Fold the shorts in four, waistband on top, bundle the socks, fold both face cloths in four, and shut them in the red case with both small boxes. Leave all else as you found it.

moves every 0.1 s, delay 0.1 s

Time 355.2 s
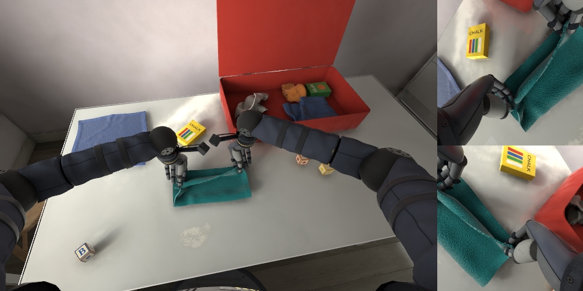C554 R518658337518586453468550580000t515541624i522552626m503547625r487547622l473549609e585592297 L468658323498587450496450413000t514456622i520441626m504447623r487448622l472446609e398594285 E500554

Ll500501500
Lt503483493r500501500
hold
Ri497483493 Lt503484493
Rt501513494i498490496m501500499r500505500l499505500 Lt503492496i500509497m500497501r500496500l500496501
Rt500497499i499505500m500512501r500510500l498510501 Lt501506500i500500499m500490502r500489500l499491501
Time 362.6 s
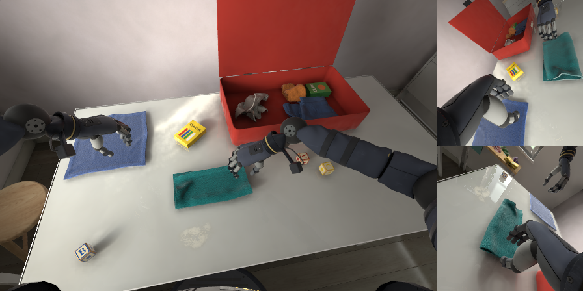C554 R521654329492600499401492487039t515520624i521574626m504574625r488574622l473577609e605590285 L424625336504600504429506430040t515481624i521426626m504426625r487425622l472424609e364563252 E500554

R499507499500495501500 L487497501501502499500
R499505499 L491498501
R500503499500499500500 L495499500
hold
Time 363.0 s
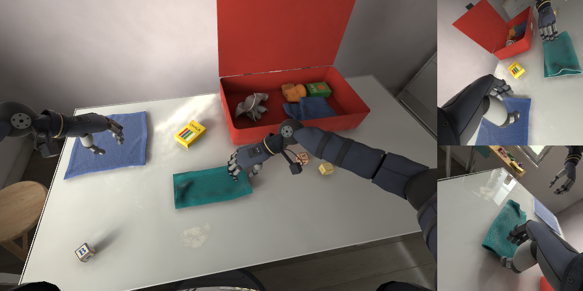C554 R521657329491600498402491481039t515520624i521574626m504574625r488574622l473577609e603592285 L419624336505600505428507431040t515481624i521426626m504426625r487425622l472424609e364562250 E500554

hold
hold
R501500501
R502501501
R502502501
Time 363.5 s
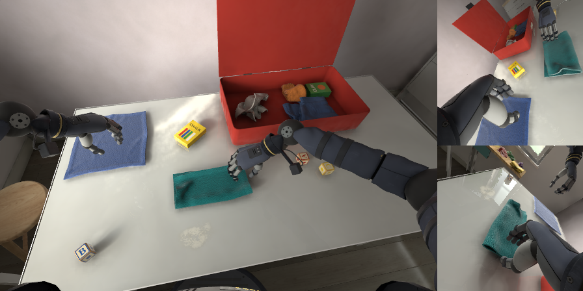C554 R521657329492600498402491481039t515520624i521574626m504574625r488574622l473577609e603592285 L419624336505600505428507431040t515481624i521426626m504426625r487425622l472424609e364562249 E500554

hold
hold
R500501499
R500502499
R500503500
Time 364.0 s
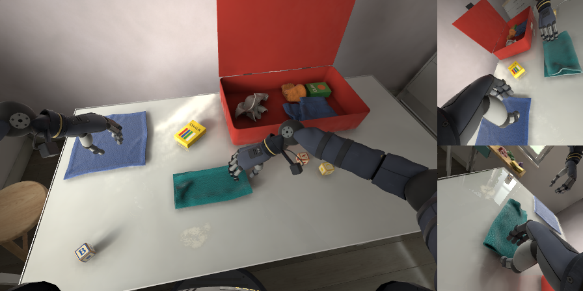C554 R522658329492600498402491481039t515520624i521574626m504574625r488574622l473577609e603593285 L419624336505600505428507431040t515481624i521426626m504426625r487425622l472424609e364562249 E500554

hold
R500502500
R500503500
R500503500
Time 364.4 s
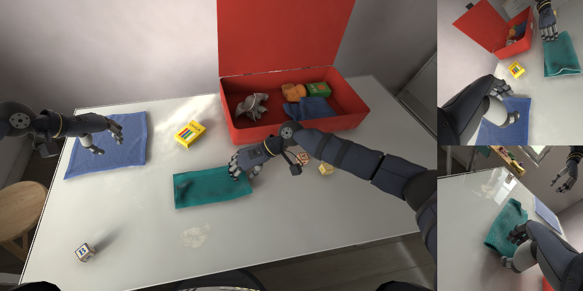C554 R522659329492600498402491481039t515520624i521574626m504574625r488574622l473577609e603593285 L419624336505600505428507431040t515481624i521426626m504426625r487425622l472424609e363562249 E500554

R499503500
R499503500
R499503499t500503500i500497500m500499500r500498500l500498500
R499502499t501508499i500495499m500498499r500493500l500493500
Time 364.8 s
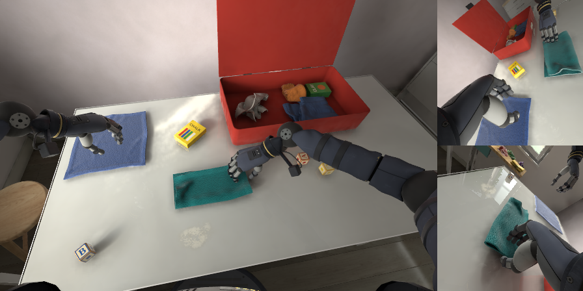C554 R521660329492600498402491481039t515520624i521574626m504574625r488574622l473577609e602594285 L419624336505600505428507431040t515481624i521426626m504426625r487425622l472424609e363562249 E500554

R498502499t500501500i500498500m500499500r500494500
Rt500507499i500495499m500498500r500495500l500494500
R498501499t501513497i499492498m500496499
R498502499t502521494i499488497m500494498r500498500
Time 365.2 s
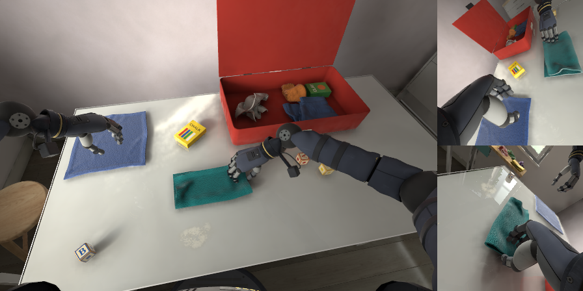C554 R521661329492600498402491481033t515524624i521571625m504572625r488568622l473570609e602594285 L419624336505600505428507431040t515481624i521426626m504426625r487425622l472424609e364562249 E500554

R498502499t502517495i499490498m500494499r500497500l500498500
R498502500t501511497i500493499m500495500r500497500l500497500
R498502500i500494499m500496500r500496500l500496500
R498502500t500507498i500493499m500496500r500496500l500496500
